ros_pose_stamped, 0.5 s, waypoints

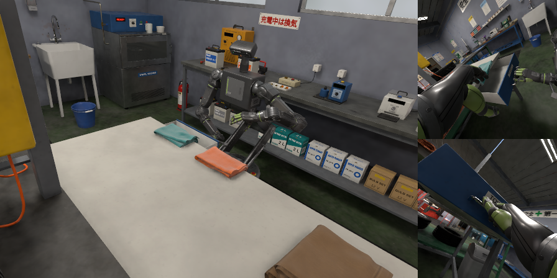R 447 11 646, 93 -8 -37, 36 -3 93, 0, tips 64 96 79, 23 68 95, 5 65 96, -13 72 101, -30 56 81. L 383 292 886, 17 -45 -88, -51 72 -47, 80, tips 15 1 124, 21 -93 125, 4 -94 125, -13 -95 122, -28 -96 107. Base. Camera 1558 1140 1549, -65 -60 -47, -71 70 8
right_pose: {position: {x: 0.4466, y: 0.0110, z: 0.6455}, orientation: {x: 0.609, y: 0.559, z: 0.380, w: 0.416}}
right_gripper: {position: 0.0000}
right_thumb: {thumb_x: 0.0642, thumb_y: 0.0958, thumb_z: 0.0792}
right_index: {index_x: 0.0231, index_y: 0.0685, index_z: 0.0950}
right_middle: {middle_x: 0.0045, middle_y: 0.0650, middle_z: 0.0964}
right_ring: {ring_x: -0.0129, ring_y: 0.0718, ring_z: 0.1010}
right_little: {little_x: -0.0300, little_y: 0.0561, little_z: 0.0807}
left_pose: {position: {x: 0.3827, y: 0.2918, z: 0.8857}, orientation: {x: -0.279, y: 0.928, z: -0.247, w: 0.017}}
left_gripper: {position: 0.0797}
left_thumb: {thumb_x: 0.0148, thumb_y: 0.0009, thumb_z: 0.1241}
left_index: {index_x: 0.0213, index_y: -0.0934, index_z: 0.1254}
left_middle: {middle_x: 0.0040, middle_y: -0.0942, middle_z: 0.1251}
left_ring: {ring_x: -0.0127, ring_y: -0.0947, ring_z: 0.1219}
left_little: {little_x: -0.0277, little_y: -0.0957, little_z: 0.1068}
base: {forward: 0.0000, left: 0.0000, turn_left: 0.000}

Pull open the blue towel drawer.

right_pose: {position: {x: 0.3998, y: 0.0086, z: 0.6420}, orientation: {x: 0.607, y: 0.553, z: 0.384, w: 0.422}}
right_thumb: {thumb_x: 0.0646, thumb_y: 0.0962, thumb_z: 0.0790}
right_index: {index_x: 0.0228, index_y: 0.0657, index_z: 0.0935}
right_middle: {middle_x: 0.0046, middle_y: 0.0623, middle_z: 0.0950}
right_ring: {ring_x: -0.0130, ring_y: 0.0695, ring_z: 0.0998}
right_little: {little_x: -0.0299, little_y: 0.0560, little_z: 0.0806}
left_pose: {position: {x: 0.3824, y: 0.2918, z: 0.8859}, orientation: {x: -0.279, y: 0.928, z: -0.247, w: 0.017}}
left_gripper: {position: 0.0795}
left_thumb: {thumb_x: 0.0150, thumb_y: 0.0010, thumb_z: 0.1242}
left_index: {index_x: 0.0213, index_y: -0.0933, index_z: 0.1253}
left_middle: {middle_x: 0.0040, middle_y: -0.0945, middle_z: 0.1251}
left_ring: {ring_x: -0.0127, ring_y: -0.0949, ring_z: 0.1218}
left_little: {little_x: -0.0276, little_y: -0.0959, little_z: 0.1069}
base: {forward: 0.0002, left: 0.0000, turn_left: 0.000}
